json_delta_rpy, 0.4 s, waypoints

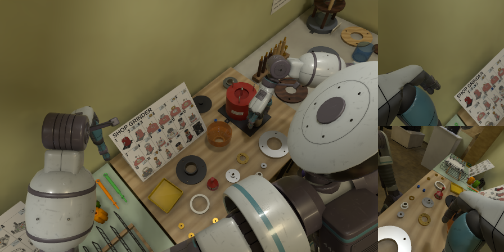R 491 -144 175, -5 -2 -100, -27 96 0, 55, tips 22 7 153, 22 110 155, 8 54 93. L 517 480 510, 0 0 -100, -100 0 0, 119, tips 21 14 152, 30 -130 154, 6 -130 154. Base. Camera -4 361 1208, 51 -18 -85, -45 -89 -9

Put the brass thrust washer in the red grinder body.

{"right": {"position": {"x": -52.4, "y": 45.1, "z": -19.5}, "rotation": {"roll": -0.5, "pitch": 2.3, "yaw": 7.5}, "grip": 0.26, "thumb": {"thumb_x": 2.3, "thumb_y": 16.4, "thumb_z": -18.8}, "index": {"index_x": 2.2, "index_y": -16.9, "index_z": -17.0}, "middle": {"middle_x": 0.0, "middle_y": 0.0, "middle_z": -0.1}}, "left": {"position": {"x": 1.0, "y": 0.5, "z": -0.9}}, "base": {"forward": 0.1, "left": 0.0, "turn_left": 0.0}}
